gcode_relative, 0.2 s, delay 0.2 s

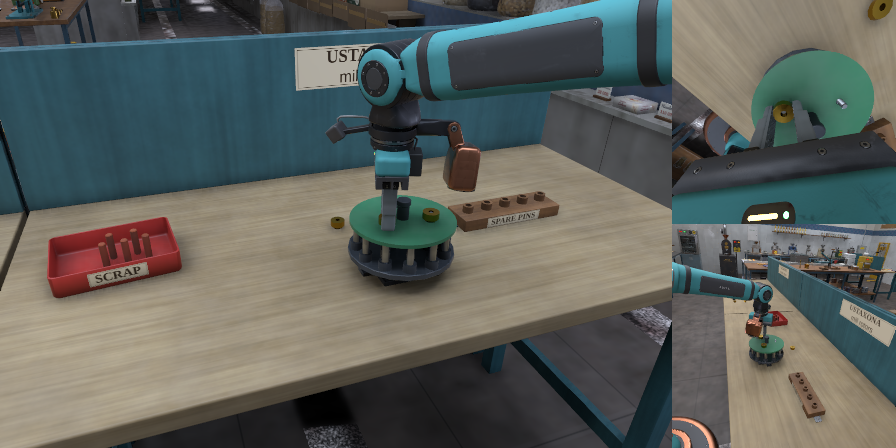R 599 -75 913, 0 0 -100, 57 -82 0, 25. Base. Camera 225 545 1294, 53 -70 -48, -79 -61 0

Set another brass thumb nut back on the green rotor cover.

G91 G1 X0.1 Y0.5 Z0.3 A0.0 B0.0 C22.1 S35.2
